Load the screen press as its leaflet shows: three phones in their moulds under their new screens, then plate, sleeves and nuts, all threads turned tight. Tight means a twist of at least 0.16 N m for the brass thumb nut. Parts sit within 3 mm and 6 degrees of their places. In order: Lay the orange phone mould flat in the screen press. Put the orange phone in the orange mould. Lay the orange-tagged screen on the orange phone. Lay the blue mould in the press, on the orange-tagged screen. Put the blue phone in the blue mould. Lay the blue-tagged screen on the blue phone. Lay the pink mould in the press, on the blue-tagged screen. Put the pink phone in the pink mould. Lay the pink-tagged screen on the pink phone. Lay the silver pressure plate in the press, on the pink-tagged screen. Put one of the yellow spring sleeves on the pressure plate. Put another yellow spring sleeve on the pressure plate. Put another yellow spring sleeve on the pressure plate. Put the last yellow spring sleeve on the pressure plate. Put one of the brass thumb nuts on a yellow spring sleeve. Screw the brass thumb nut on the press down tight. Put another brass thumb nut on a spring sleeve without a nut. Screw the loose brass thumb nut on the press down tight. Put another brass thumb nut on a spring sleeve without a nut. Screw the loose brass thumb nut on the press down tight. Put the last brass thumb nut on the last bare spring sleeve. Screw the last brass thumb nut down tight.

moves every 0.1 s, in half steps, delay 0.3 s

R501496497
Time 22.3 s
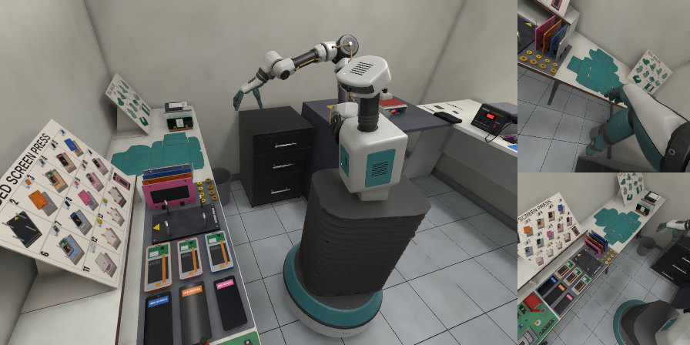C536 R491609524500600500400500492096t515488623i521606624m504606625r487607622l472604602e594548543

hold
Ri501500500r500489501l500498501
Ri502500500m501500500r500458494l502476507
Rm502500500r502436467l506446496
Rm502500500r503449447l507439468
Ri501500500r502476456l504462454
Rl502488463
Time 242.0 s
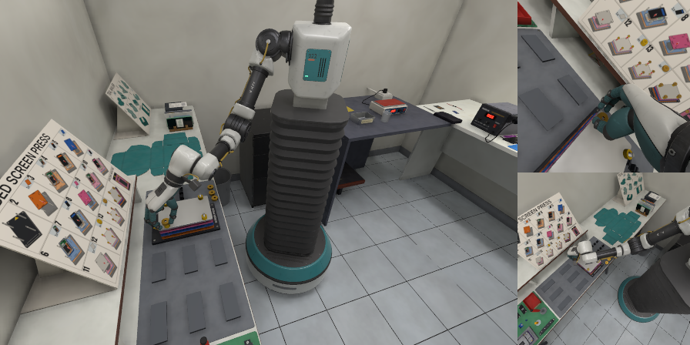C536 R428653388500600500423500436030t519527624i524571626m506572625r490541563l479539558e482611476

R504498498500402500500t503508500
R503496501500408500500r500499501
R503494501499436498500r500499501
Rt501501500
R505494502499492498500
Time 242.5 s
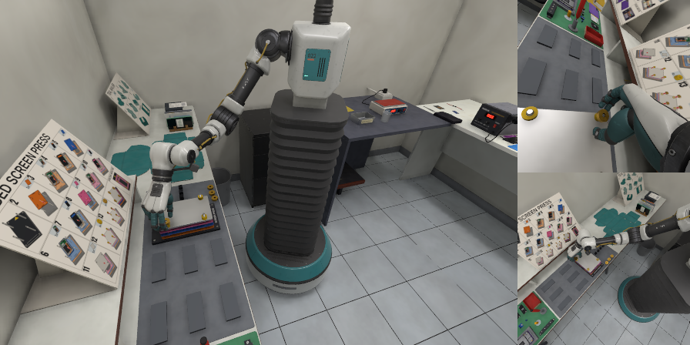C536 R427654389499600501493500400040t514519625i524573626m506574625r490541565l479539560e468606483

hold
R502496504
hold
Rt500511500i500487500m500489500
Rt500512500i500486500m500488500
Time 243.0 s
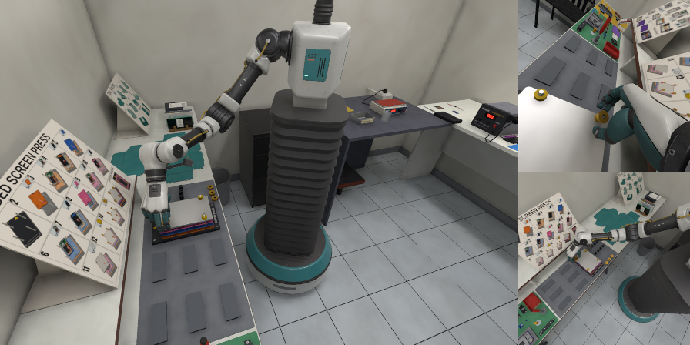C536 R428653389500600500514500401038t515520625i524573626m506574625r490540566l479539560e464602480

Rt500512500i500492499m500488500
Rt500505500i500497499m500500499
Rt501512496i499490497m500493497r500500499l500500499
Rt503525490i498484495m500487494r500500497l500500497
Rt504530487i497481493m499482492l501500497
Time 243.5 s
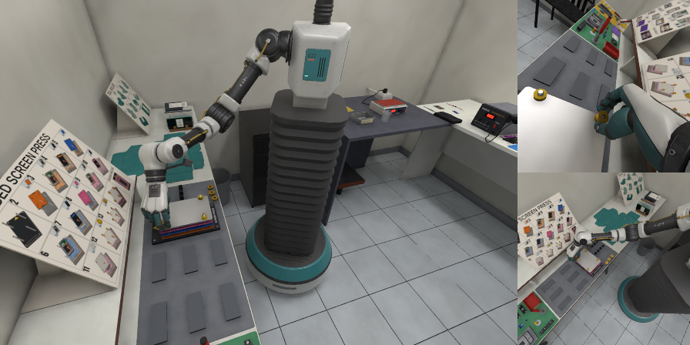C536 R427654389500600500514500401021t515529625i524563626m506565627r490540566l479539560e464602480

Rt504531486i496482493m499482492r500500497
Rt504532486i495482493m499482492r500500497l501501498
Rt505533484i495482492m500481491l500500498
Rt506532485i496482493r500500497l500500498
Rt506531486m501482492r500500497l500500498
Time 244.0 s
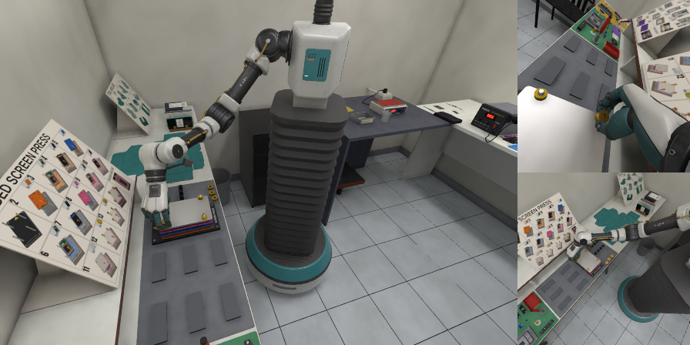C536 R427654389500600500514500401016t514532624i525560625m505565625r490540562l479539557e464602480

R500496500500514500500t506530487i498483493m501483492l500501498
R500496500500538500500t506529488i497483494r500501498l500501498
R503496501501560502500t505528488i497484494m500484493l500501498
R503496501499570503500t505527489i496486495r499501498
R498496501501574502500t502524490i497488495r499501499
R496494502501572502500i497490496l500501499
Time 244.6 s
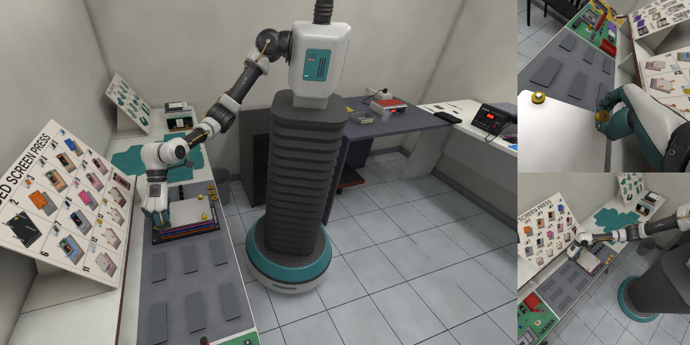C536 R428654389501600500504500400016t514531624i525560625m506565625r490540558l479541553e465603481

R495494503501574502500t505523491i498492497r500502499
R493494503501574502500t507524490m498481492
R491494504501574502500t510524491i499495498
R490496507503574503500t505522491i499495498m497478491
R490494511502562504500
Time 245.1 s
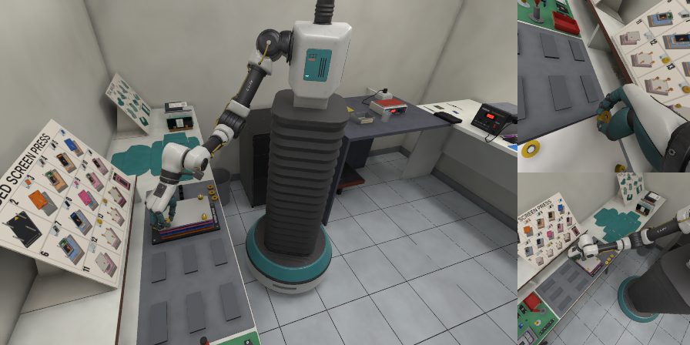C536 R429654388501600500447500415013t510533623i523554624m508567626r490542556l478542551e476610481

R494496516503538503500t497515494i498493498m498483494
Rt496510496i498493497m500485494
R499498518t494509497i499493498m501487495
Rt493505498i499494498m500488495
Rt494503499i499495498m499489496
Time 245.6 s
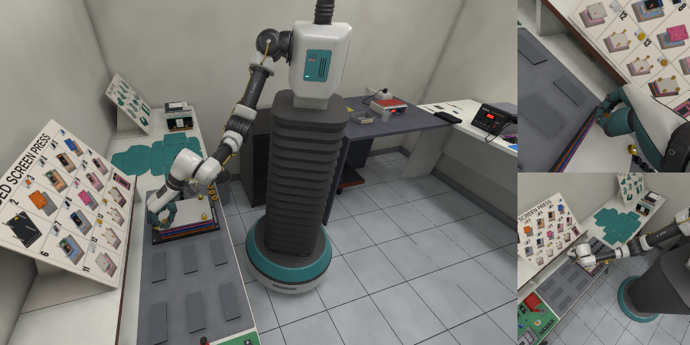C536 R428653386500600499413499451000t524544620i523553624m505564626r490543556l478542551e484610473

R499500516503496501500t493498500i499500499m499493497r500499502l500499501
R498500519503488501500t491487502i501510500m500501498r500497503l501497503
R496500520503476501500t491479503i501516501m500507499r500498508l501498507
R497500517503462501500t491479503i500516501m500508499r500499505l501499505
R496500511502438499500t493484501i500514500l500500503
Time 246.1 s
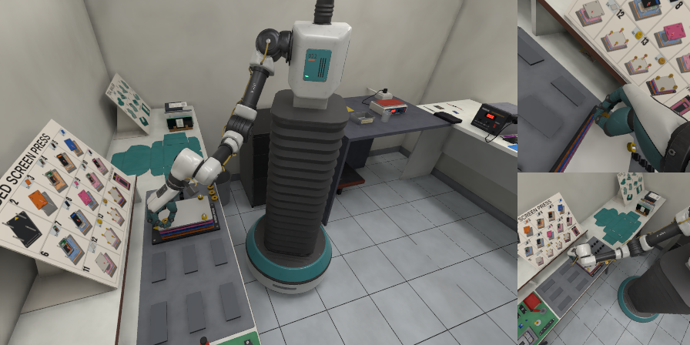C536 R428653387500600499412499452002t525543621i523554624m506565626r490543556l478542551e484610473

R500498500502418499500t498494500i500507500r500500502l500500502
R502496499500406500500t500499500i500502500
R504496498500402500500t501502500r500500502
R504494498500400500500m500499500r500500502l500500501
R502494499497406499500i500499500
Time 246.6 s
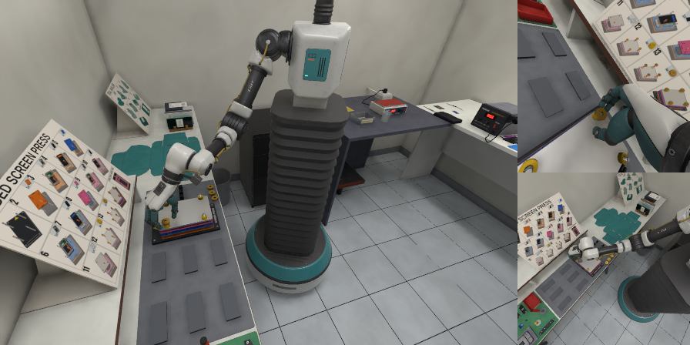C536 R427654390500600500439500421041t514518624i524575625m506574625r490540563l478539557e477610481

R503492501497434499500
R503494501497470499500
hold
hold
Rt500503500i500497500m500497500
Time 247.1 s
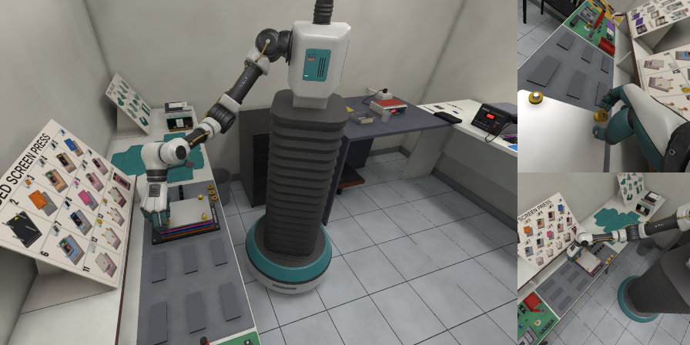C536 R427654389499600500510500401038t515520624i524573625m506573625r490540566l478539559e464602481

Rt500511500i500489500m500488500
Rt500511500i500488500m500488500
Rt500511500i500490500m500493500
Rt500500501i499500500m500501499
Rt501510497i499494498m499494497r500500499
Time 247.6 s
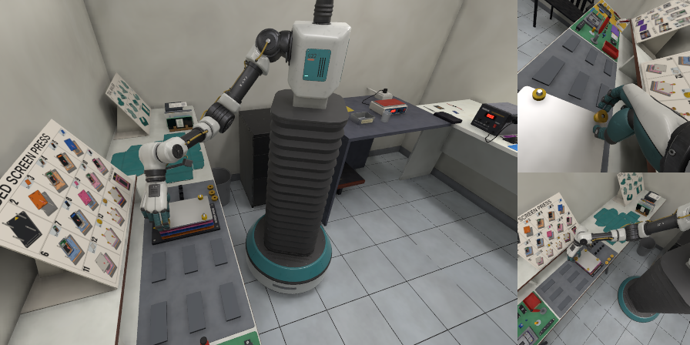C536 R427654389500600499513499401031t515523624i524570625m506569625r490540566l478539559e464602480

Rt503525490i498487495m499486494r500500497l501500498
Rt505536482i497480492m499480491
Rr500500497l501501497
Rt505535483i496479492m499480491r500500497
Rl501500498
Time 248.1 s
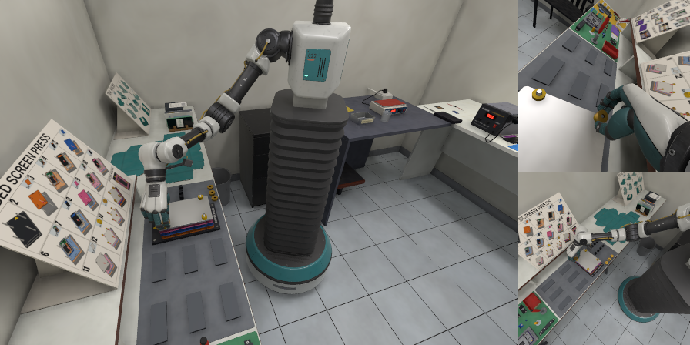C536 R427654389500600499513499401018t515530624i524564625m506564625r490540565l478539559e464602480

Rr500500497l500500498
hold
R501496502500520500500t506534485i497481493m502482492r500501497l500500498
R501496502502546499500t506533485i497482493m502483492r500501497l500501498
R503496503500562500500t506532486l500501498
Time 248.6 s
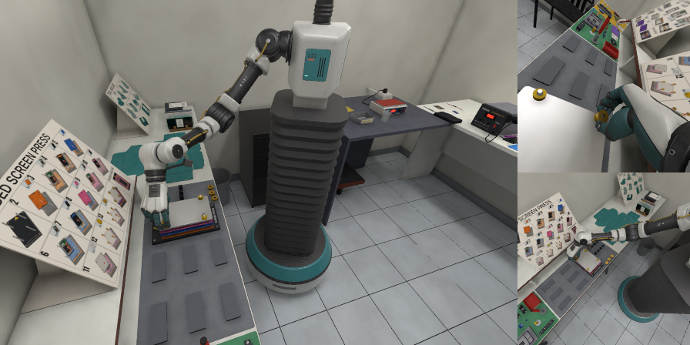C536 R427654389500600499514499401016t514531624i524562625m503562625r490540561l479540555e464602480

R503496503501566502500t506529488i495484494m499484493r499501498l500501498
R503496503501566502500t509527489i496485495
R502496504500568500500t511526490i496487495r500501499l500501499
R502496504500568500500t514525491m499483493r500502499
R500496504503568501500t515524491i497490496
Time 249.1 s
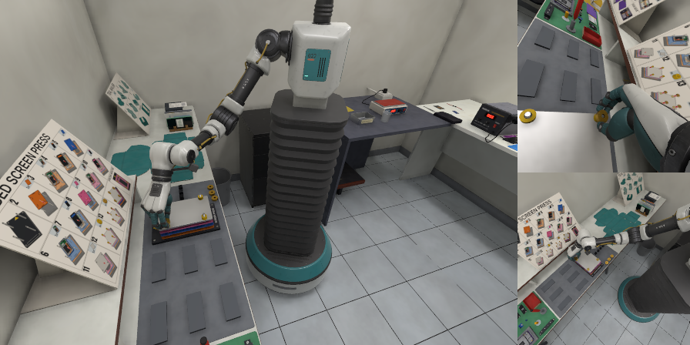C536 R427654389500600500479500402016t509532623i525561625m507564626r490541557l478541552e469607483

R498496505503568501500m498481492
R496496506503568501500t511526490m497479491
R497498508501550502500t512528489i497490497m497478490
Rt506528488i497488496m499475488
R494496511t503526489
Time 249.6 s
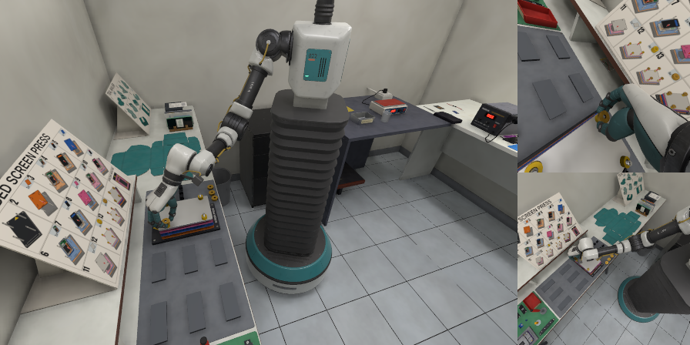C536 R428653388500600499430500429017t511531623i524559624m508567627r490543556l478542551e479611479

Rt496519491i498490496m498479491
Rt494514494m494482493
R497496517504500500500t495512495i499494497m494483493r500500501
R497498517504494500500t493501500i500502500m496491496r500498504l501498502
R497498517504484500500t491485503i501513502m497501498r500496505l501497504
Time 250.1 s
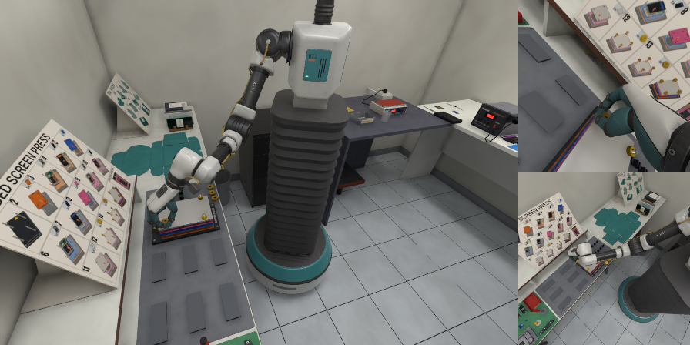C536 R428654387500600499417499445001t525543620i523554623m512564626r490543556l478542551e483611475

R497498517503472501500t491478503i500516501m499507498r500498508l501498507
R496498515503454501500t489476503i501518501m499508498r500499506l500499506
R496498506500432500500t491482501i500513500m499507499r500500504
R500498500500416500500t498495500i500505500m499503500r500500502
R501498497500412500500t501501500i500499500l500500501
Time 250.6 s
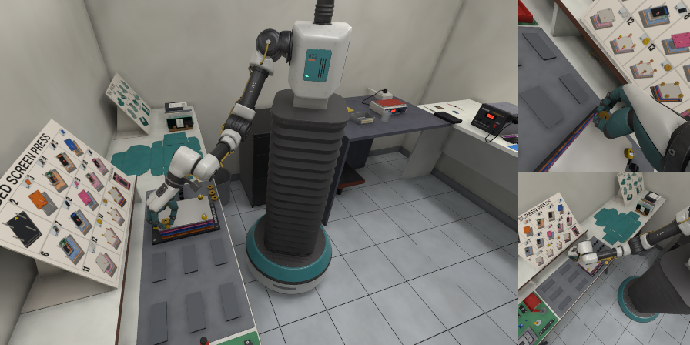C536 R428653388499600500422499437020t521532623i524565625m507568626r490540561l479539555e481611477

R504496498499410498500t502504500m500499500r500500501
R502494499499410498500m500499500
R502492499499422498500
R502492499497452499500
R504494500
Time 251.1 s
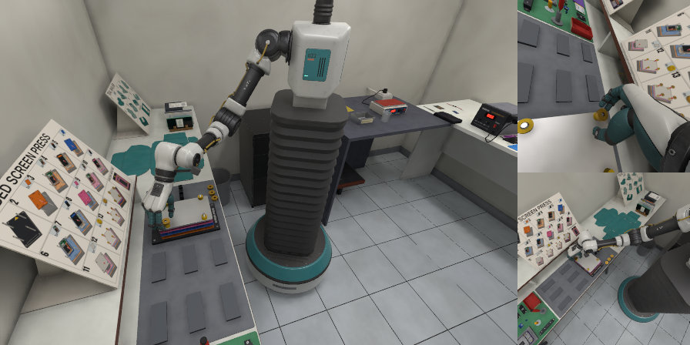C536 R427654389499600500478500402040t515519624i524574625m506574625r490540566l478539559e469607483

hold
hold
Rt500503500i500497500m500497500
Rt500511500i500489500m500489500
Rt500511500i500489500m500489500
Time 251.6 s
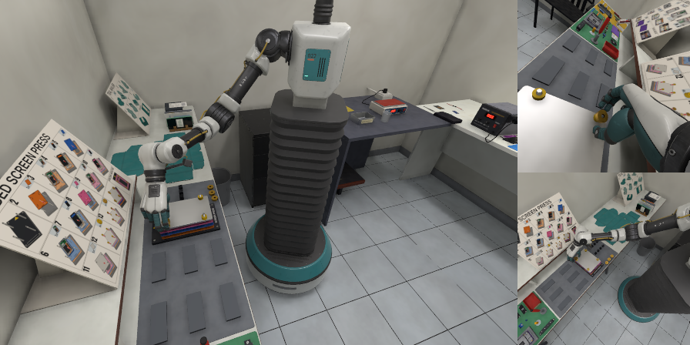C536 R427654389500600499514499401038t515520624i524574625m506573625r490540566l478539559e464602480

Rt500511500i500489500m500490500
Rt501506498i499498499m500498499r500500499
Rt502521492i498492496m499492495r500500497l501500498
Rt504534484i497485494m499485492
Rt504534484i497483494m499484492r500500497l501501497
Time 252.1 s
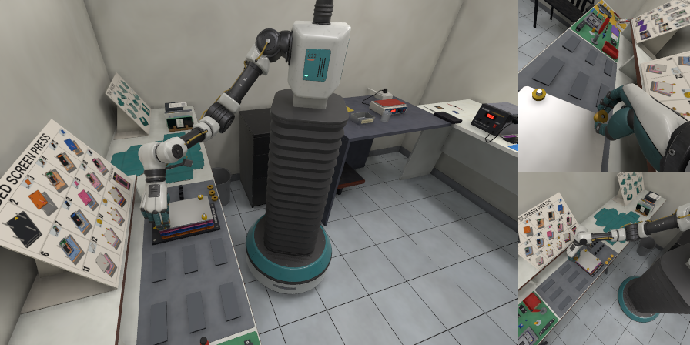C536 R427654389500600499514499401021t515529625i524564626m506564626r490540566l478539559e464602480

Rt505534484i497481493m500482492r500500497
R503494501501500502500l501500498
Rr500500497l500500498
Rl500500498
hold
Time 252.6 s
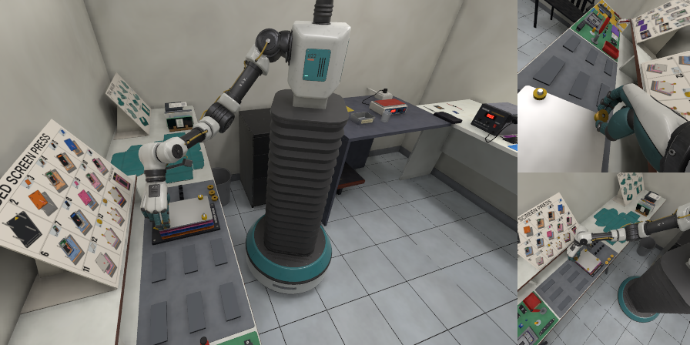C536 R427654389500600499514499401017t514532623i523564625m505564624r490540562l479540556e464602480

Rr500501497l500501498
hold
hold
Rr500501499l500501498
hold
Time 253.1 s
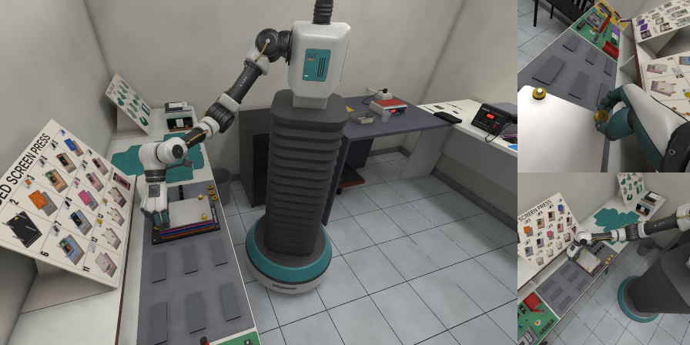C536 R427654389500600500514500401017t515532624i523564625m507564625r490540558l479540553e464602480

hold
R504494500r499501499
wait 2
R505494502500526500500
R505494502500550500500
R505492502500544500500
hold
Rt511534484i498483494m498481491r500501500
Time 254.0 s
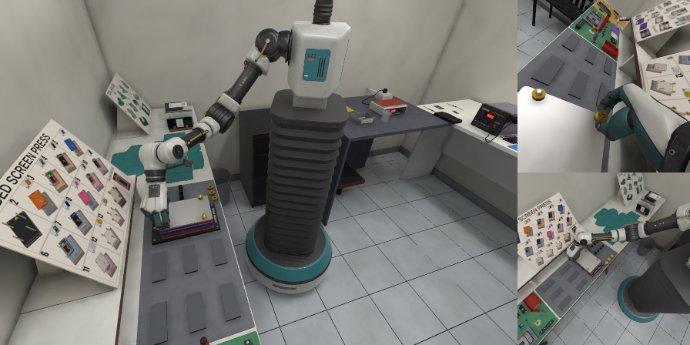C536 R427654389500600500509500400017t514532624i523564625m507564625r490542556l478542551e465603481

R501494502498500501500
hold
Rt512534484
hold
hold
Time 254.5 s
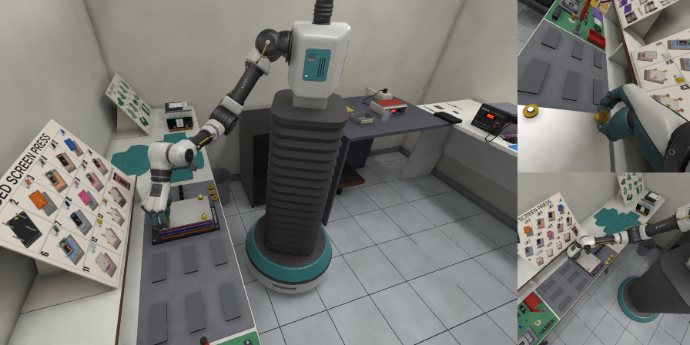C536 R427654389500600500490500401016t510532623i525562625m506564625r490543556l478542551e467606483

R503494501500528500500
R503494501500552500500t512534484
R504494500500544500500
Rt516533484
R501494502
Rt512532485i496487495
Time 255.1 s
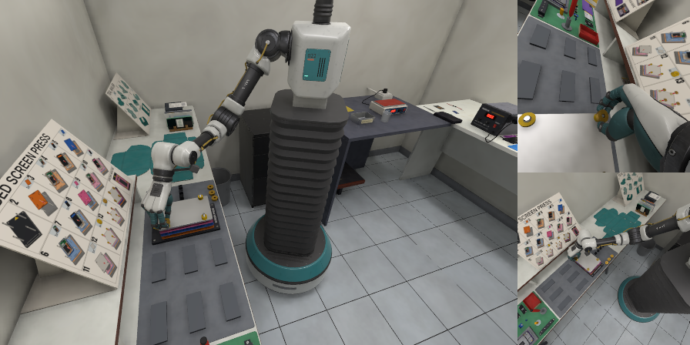C536 R427654389500600500474500403016t509532623i525562625m506565625r490543556l478542551e470608483

hold
R499494503501516502500t505533484i496486494m499480491
R499494503501542502500
R499494503500548500500
R497494503500532500500
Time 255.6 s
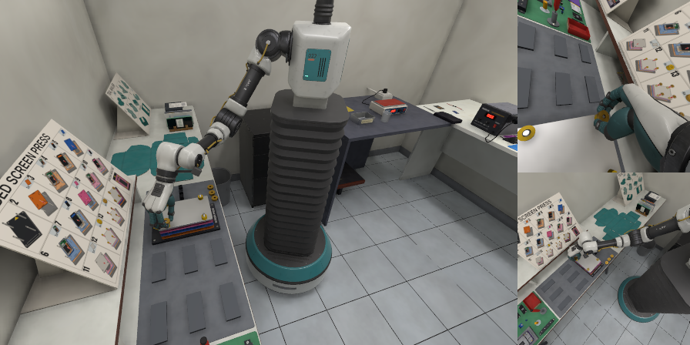C536 R428654388500600500467500406015t519533623i524561624m506565625r490543556l478542551e472608483

Rt495522489i499487495m501479491
Rt494513494
Rt494512494m500483492
R498496514t496510495i498488496m498483492
R500496513503496503500t494501500i499494498m498489495r500499502l500499501
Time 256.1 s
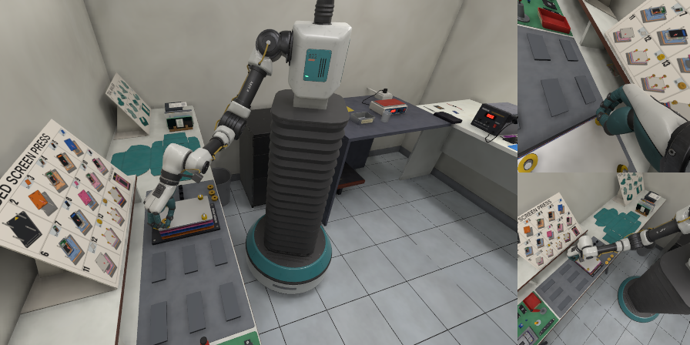C536 R428653387501600499445500417000t525551617i522556623m505562625r490543556l478542551e476610481

R498496514503488503500t491483506i500506501m499501499r500498506l501499503
R498498514503474501500t489470507i501514501m500510500r500498505l501498507
R498498514503460501500t489468508i501514501m500511500r500499507l500499505
R498502514503444501500t487465506m500510500l500499502
R495510513503430501500t485468504m500504500r500499503l500500502
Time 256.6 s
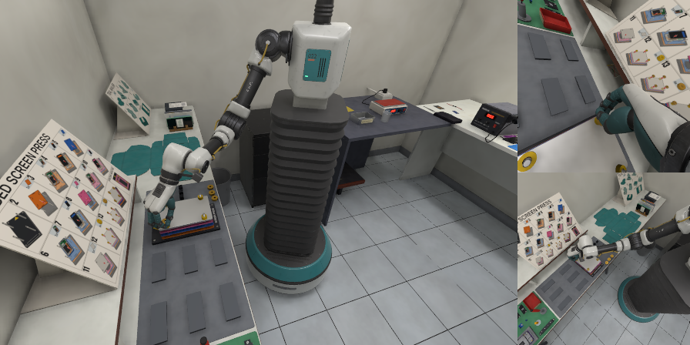C536 R428653387500600499447499415000t527552617i523559625m506563626r490542558l478541552e476610481

R496502502500424500500t493487500r500500502
R502498499500428500500t500501500m500499500r500500501
R505494497499452498500t503507501l501500501
Rt503507500
hold
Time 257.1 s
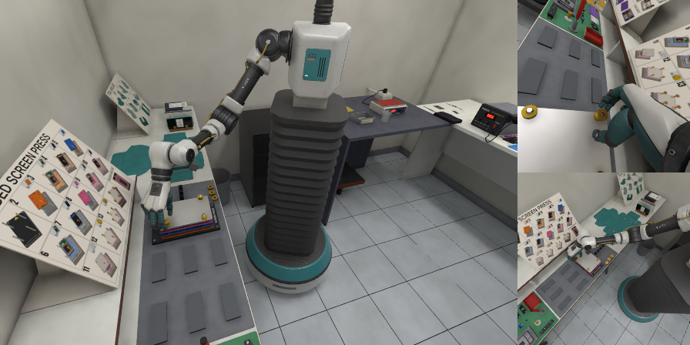C536 R427653389500600500493500400046t512512624i524573626m506574625r490540565l478539558e467605482

Rl500500501
hold
hold
R501498502
R501500502
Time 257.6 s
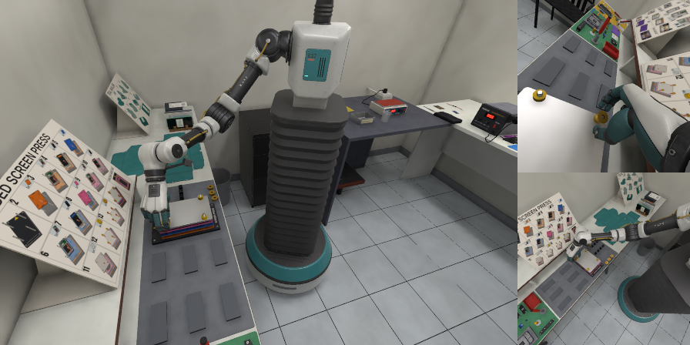C536 R427653389500600500514500401038t515520624i524573626m506573625r490540566l479539559e464602480

hold
hold
hold
Rt500511500i500488500m500488500
hold
Rt500511501i500488500m500488500
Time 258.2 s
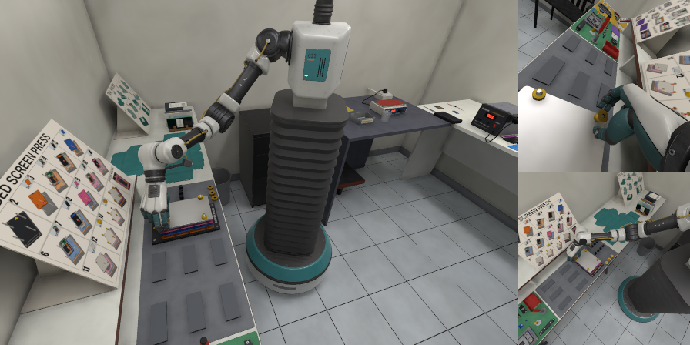C536 R427654389500600500514500401038t515520624i524573626m506573625r490540566l479539560e464602480

Rt500499500i500498499m500499499
Rt501512496i499492497m500494497r500500499l500500499
Rt503527489i497486494m499488493r500500497l500500497
Rt504535484i497481493m499482492l501500497
Ri497481493m499483492r500500497
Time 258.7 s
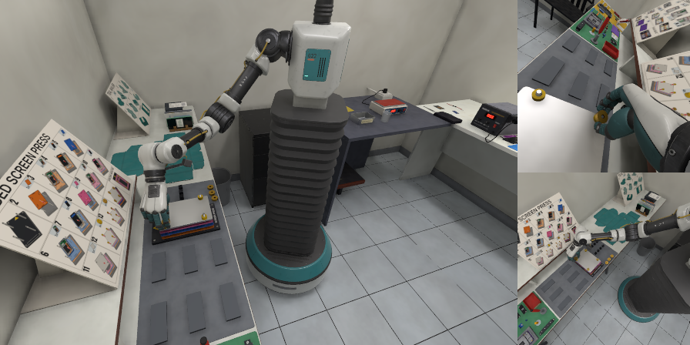C536 R427654388500600500514500401021t515528625i524564626m506564626r490540566l479539560e464602479

Rt505534484i496479492m500481492r500500497l501501498
Rm500481491l501500498
R501494502501510502500t506534484r500500497l500500498
R501494502501526502500t506534484r500500497l500500498
R499494503501540502500
